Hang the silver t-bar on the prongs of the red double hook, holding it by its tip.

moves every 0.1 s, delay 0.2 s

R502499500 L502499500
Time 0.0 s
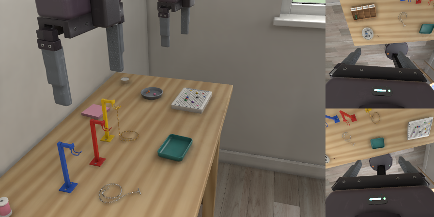C529 R507565462500600500545500589110e580459472 L473547355500600500545500589110e538466316

hold
L501499499
L500499496501499501500
L499500492503498502500
L498500489504497502500
L498501486504496502500
L497503484505496503500
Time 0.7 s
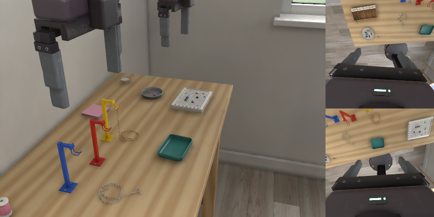C529 R507564462500600500545500589110e580459472 L472547352498600503544498590110e539468312

L497505484506496503500e507512484
L497507484507495503500e507514483
L497510484508495503500e507519481
L497514487509496503500
L497518490510496503500
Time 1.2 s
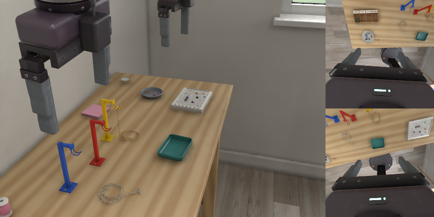C529 R507564462500600500545500589110e580459472 L469550343493599515536489593110e544476302

L497522496510497503500
L497525503511498503500
L497527511511499502500e497540488
L496528520511501502500e493542492
L496530529511502502500e490542497
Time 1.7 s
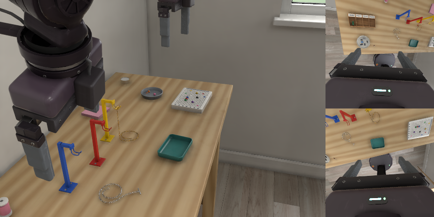C529 R507564462500600500545500589110e580459472 L467561340488594532532473591110e547490293

L496528540512504503500e486545501
L497525551511506503500
L496520563510508504500e476543514
L499518570509510503500e474541521
L501511577508512504500e471535527
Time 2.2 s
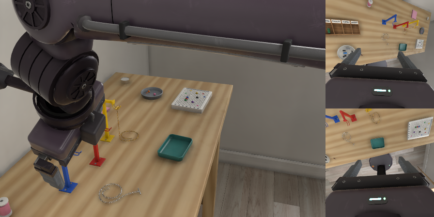C529 R507564462500600500545500589110e581459472 L463578363488583554540454580110e538518294

L507509580506513504500e467528533
R502500501 L514510580504515504500e467521537
L521514575501516503500e469514539
L527519563497515501500e471506539
L529524548494514500500e475500537
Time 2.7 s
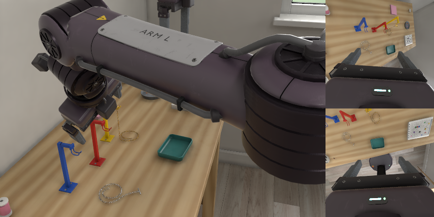C529 R506565462500600500545500589110e580459472 L467586406499576565561449560110e522531312

L530527535492513500500e479496534
L528529524490512500500e481494534
L525529515489512501500e483492533
L521527509488511502500e486491531
L517525504488511503500e487489531
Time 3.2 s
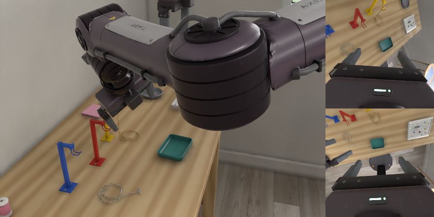C529 R507565462500600500545500589110e581459472 L481599426513583554574456550110e512530327

L512522499488510504500e489486529
L507518495488509505500e490485529
L502515492488508506500e493486526
L498513489489507506500e493486526
L496510488489506506500e496485523
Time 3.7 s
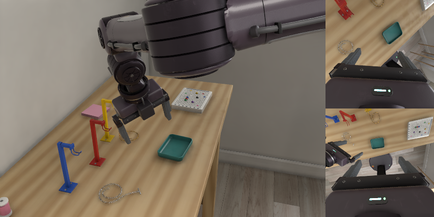C529 R507565462500600500545500589110e581459472 L488614427515595528587474541110e506522344

L494507487490505506500e496488521
L492505487491505506500e498489518
L491503488492504505500e498491517
L492501490493503505500e498492515
L493499491494503504500e499493513
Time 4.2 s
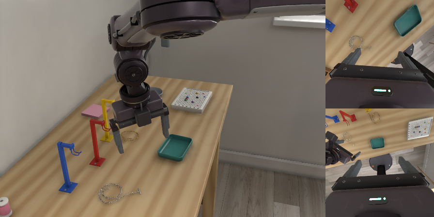C529 R507565462500600500545500589110e581460472 L484619420506599509593491535110e504514353

L494499493496502503500e500493511
L496499495497501503500
L499499498
L500499499
hold
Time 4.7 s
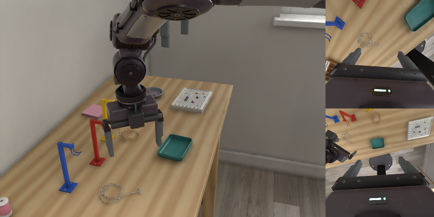C529 R507565462500600500545500589110e581460472 L480619416500600501595499532110e504511357

hold
hold
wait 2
L503498500
hold
L502498501
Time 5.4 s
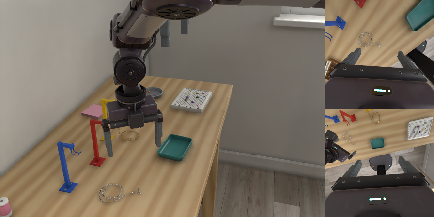C529 R507565462500600500545500589110e581460472 L480619416500600500595500532110e504511357

L502499501
hold
L502501500500500500460
L501508500500500500460
L501517500500500500460
L502528500
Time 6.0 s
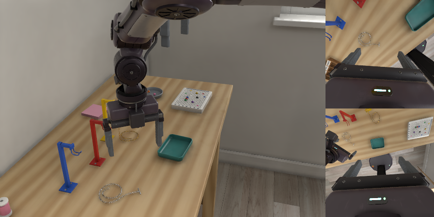C529 R507565462500600500545500589110e581460472 L480620416500600500595500532110e504512357

L501535500
L501533500500500501460
L501526500500500501460
L502518500500500500460
L502511500500500500460e502507509
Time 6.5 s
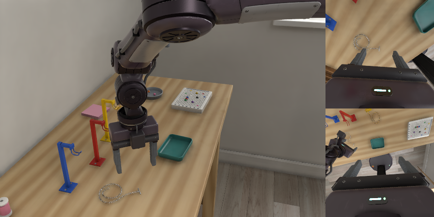C529 R506565462500600500545500589110e581460472 L480636416500600500595500532064e505522362

L502506500500500501473e501503508
L501503500
hold
hold
L501499500
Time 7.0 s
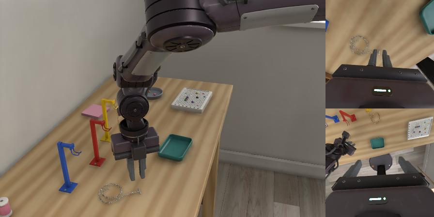C529 R507565462500600500545500589110e580459472 L480642416500600500595500532016e505524364

hold
hold
L502503500
L501508500
L501512500
L501514501
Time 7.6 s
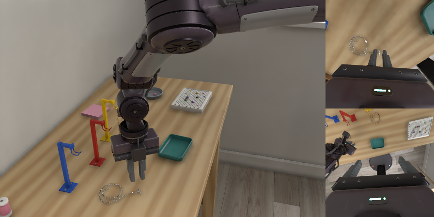C529 R507565462500600500545500589110e580459472 L480644416500600500595500532016e505526364

L501512501
L501508500501500500500
L502504500
L502502499
L501500500
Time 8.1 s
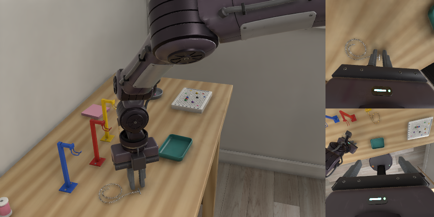C529 R507565462500600500545500589110e580459472 L480649416500600501595500532016e506529366

hold
hold
L501500500499500500485
hold
hold
hold
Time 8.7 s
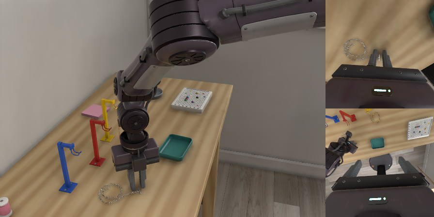C529 R507565462500600500545500589110e580459472 L480650416500600500595500532015e507530367

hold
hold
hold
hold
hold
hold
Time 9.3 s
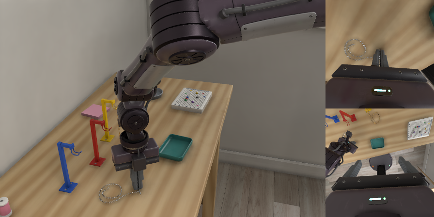C529 R507565462500600500545500589110e580459472 L480650416500600500595500532001e507530367

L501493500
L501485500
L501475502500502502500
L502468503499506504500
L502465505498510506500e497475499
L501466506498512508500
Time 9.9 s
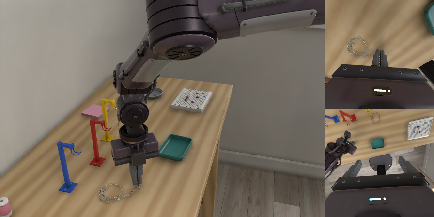C529 R506565462500600500545500589110e580459472 L480644416499600500595501531002e506526364

L500467510498514509500e499483499
L499468512498514509500e499487501
L497470515499514509500
L495471518500514509500
L494474521500514509500
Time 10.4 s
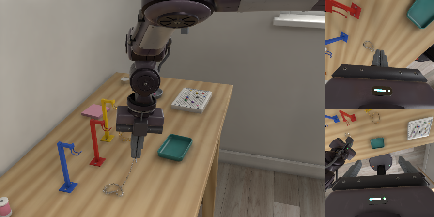C529 R507565462500600500545500589110e581460472 L479624422482598499598518505001e504512362

L493478524501514510500
L490485526502514510500
L486491527502513509500
L485499524501510507500
L485505519501507504500
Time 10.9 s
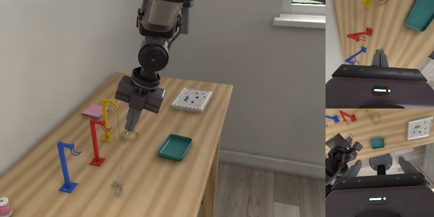C529 R507565462500600500545500589110e581460472 L475613433467594507592534482001e505507365

L489508512
L492507506
L496504502500500501500
L499502501e499510502
hold
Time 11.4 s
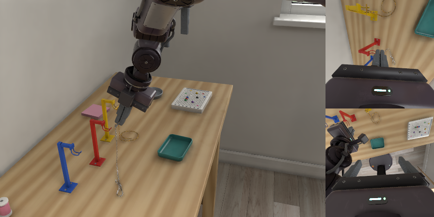C529 R507565462500600500545500589110e581460472 L467616442462592513587540472001e506511372

hold
hold
hold
hold
hold
hold
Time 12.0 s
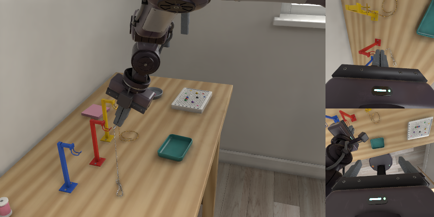C529 R507565462500600500545500589110e580459472 L467616442461591513587541472001e506512371

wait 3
L499500501
L496500502
L494501503
L493501504
L492502504
L492503503
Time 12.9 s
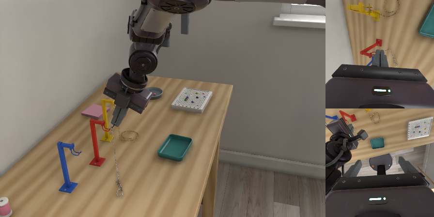C529 R507565462500600500545500589110e580459472 L464617443461591513587541472001e506513373

L495504502
L499503501
L501503500
hold
hold
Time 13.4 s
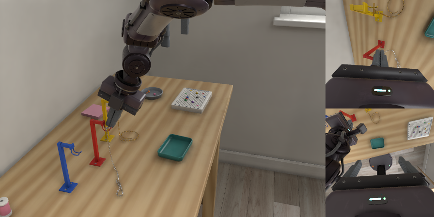C529 R507565462500600500545500589110e580459472 L461619445461591513587541472001e506515375

L501499500
hold
hold
L502499500500500500510
L502499500500500500508
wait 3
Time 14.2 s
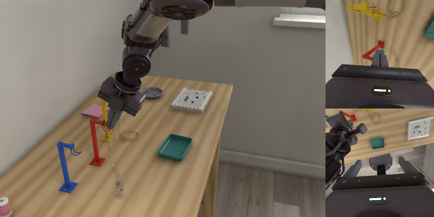C529 R507565462500600500545500589110e580459472 L461620445461591513587541472001e507516375

hold
hold
Le500508499
Le500514497
Le500517495
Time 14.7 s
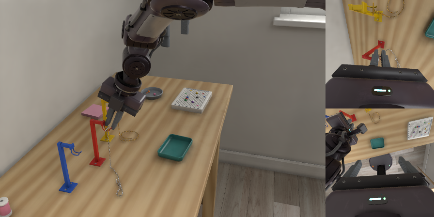C529 R507565462500600500545500589110e580459472 L461620445461591513587541472009e507516375

Le500516494
L502499500e501516496
L503495502
L505492503
L509486504
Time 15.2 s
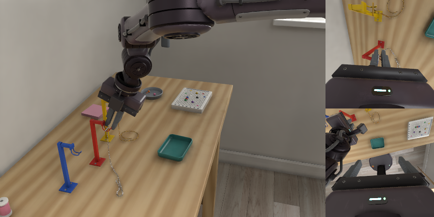C529 R506564462500600500545500589110e580459472 L461619445461591513587541472009e506523371

L512478502500500500531
L513472498
L513472496
L510477496
L507486497
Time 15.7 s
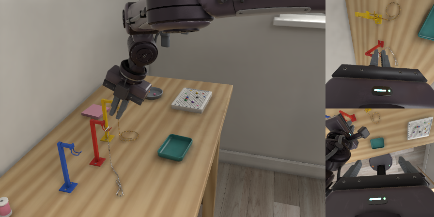C529 R507565462500600500545500589110e580459472 L465610446461591513587541472009e505519369

L504493499
hold
hold
hold
hold
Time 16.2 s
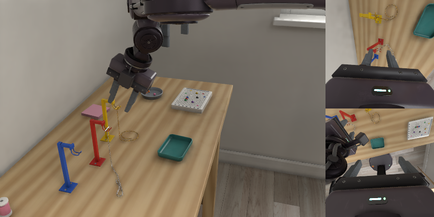C529 R507565462500600500545500589110e580459472 L468604444461591513587541472040e505516366

hold
hold
hold
hold
hold
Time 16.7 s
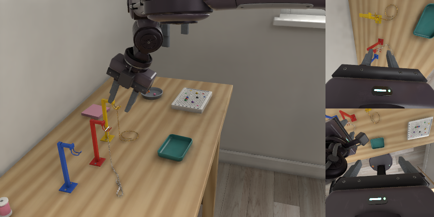C529 R507565462500600500545500589110e580459472 L468604444462591513587541472040e505516366

hold
hold
hold
hold
hold
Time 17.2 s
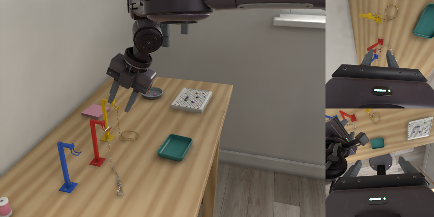C529 R507565462500600500545500589110e580459472 L468604445462591513587540472040e505516366

done
